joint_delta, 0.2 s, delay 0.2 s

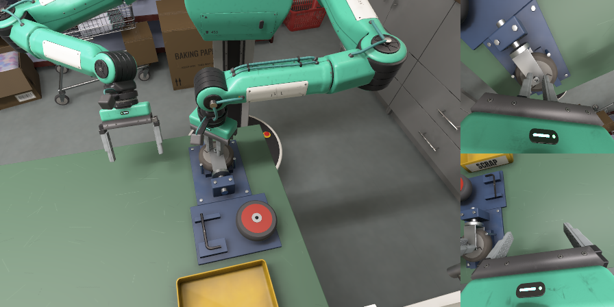R joints 58 67 -66 129 -130 71 53, 553 -286 113, 56 9 -82, 16 -99 0, 110. L joints 83 7 -92 92 83 -87 -127, 522 -88 77, -1 0 -100, -54 -84 0, 22. Torso joints 654. Base. Camera 982 -71 673, -60 3 -80, 5 100 1

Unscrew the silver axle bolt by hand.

R500500500500500500500501 L503501497501502503492478 B500500500
